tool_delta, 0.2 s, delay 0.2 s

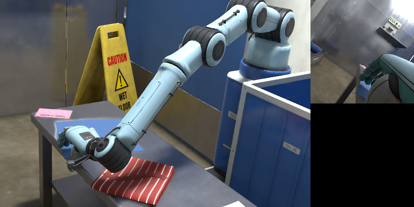R -213 646 1112, -34 82 47, -48 -58 66, 65, tips 18 14 149, 25 97 149, 5 97 149, -15 97 145, -32 100 130. Camera 652, 3 37 93, 100 -9 0

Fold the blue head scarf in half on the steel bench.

R498509511500500500490t499506499i500495500m500495500r500495500l500494500
